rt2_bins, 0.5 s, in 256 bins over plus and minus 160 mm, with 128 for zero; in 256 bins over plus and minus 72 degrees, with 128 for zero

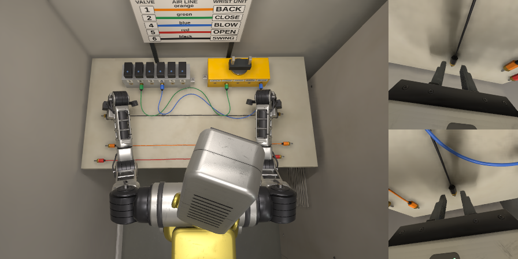R 453 -357 866, 0 -49 -87, 100 -1 0, 34. L 449 424 866, 0 49 -87, -100 -1 0, 34. Base. Camera 76 23 2001, 25 0 -97, 0 -100 0

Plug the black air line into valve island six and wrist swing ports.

0 127 116 106 128 128 129 176 127 140 107 128 128 128 176 128 128 128
